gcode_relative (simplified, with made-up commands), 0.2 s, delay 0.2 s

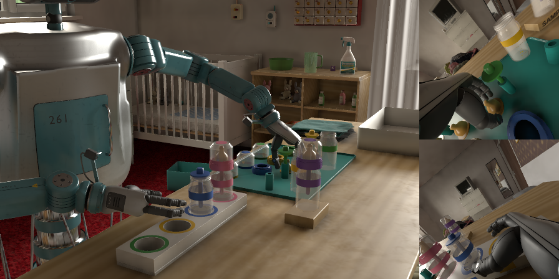R 444 50 885, 6 96 -26, 100 -6 0, 72, tips 15 3 124, 22 90 126, 5 90 125. L 354 577 824, 0 0 -100, -91 -41 0, 43, tips 15 -18 124, 21 -76 125, 4 -76 125. Base. Camera 1260 -578 1291, -71 66 -25, 68 73 -1

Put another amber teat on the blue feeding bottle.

T1 G91 G1 X0.0 Y0.0 Z0.0 A0.0 B0.0 C0.0 S72.7
T2 G91 G1 X0.0 Y0.0 Z0.0 A0.0 B0.0 C0.0 S28.3
T2 M100 (thumb) 0.1 -2.8 0.0
T2 M100 (index) 0.0 3.5 0.0
T2 M100 (middle) 0.0 3.5 0.0
